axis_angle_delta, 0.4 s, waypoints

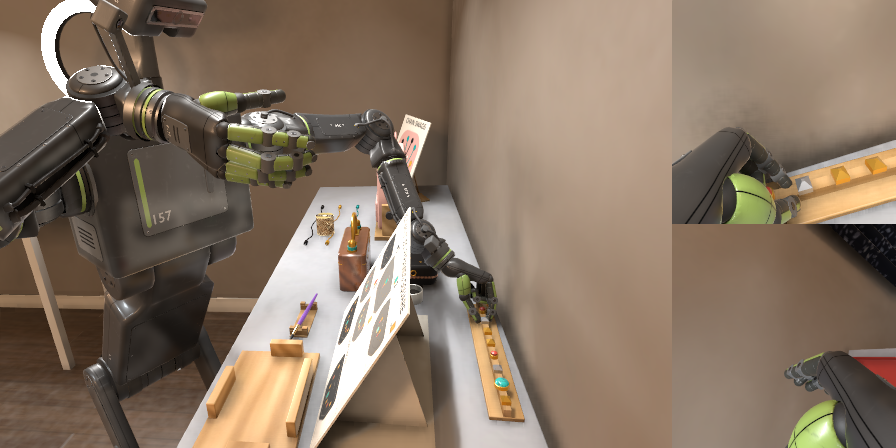R 411 -19 509, 45 89 -2, 82 -43 -38, 96, tips 15 -12 123, 21 106 124, 4 106 125, -13 107 122, -28 104 102. L 437 463 24, 39 -27 -88, -76 -63 -14, 0, tips 16 -39 124, 15 -61 125, 7 -44 64, -10 -41 57, -21 -41 52. Base. Camera 808 -366 577, -65 68 -35, 73 68 -5

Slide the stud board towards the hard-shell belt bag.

right position: 0.0 0.0 0.0; rotation: 0.74 0.60 -0.32 0.1
left position: -1.6 1.3 0.0; rotation: 0.53 0.82 0.21 1.8; thumb: 0.0 -0.6 -0.2; index: 0.1 0.7 -0.2; middle: 0.0 -0.1 -0.1; ring: -0.1 -0.1 -0.1; little: 0.0 0.0 0.0
base: 0.0 0.0 0.0
